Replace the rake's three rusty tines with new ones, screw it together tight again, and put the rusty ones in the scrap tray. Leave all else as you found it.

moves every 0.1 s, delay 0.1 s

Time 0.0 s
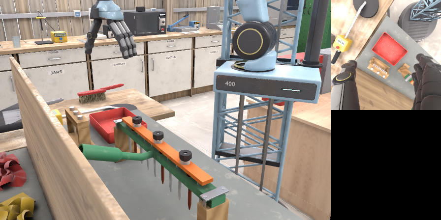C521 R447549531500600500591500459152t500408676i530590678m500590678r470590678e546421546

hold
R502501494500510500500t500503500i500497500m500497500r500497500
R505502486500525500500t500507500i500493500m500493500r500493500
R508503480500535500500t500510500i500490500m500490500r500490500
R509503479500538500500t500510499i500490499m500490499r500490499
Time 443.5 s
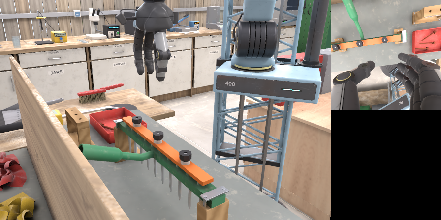C521 R492550456499600500466500594060t500457676i530540678m500541678r470540678e572417511

done
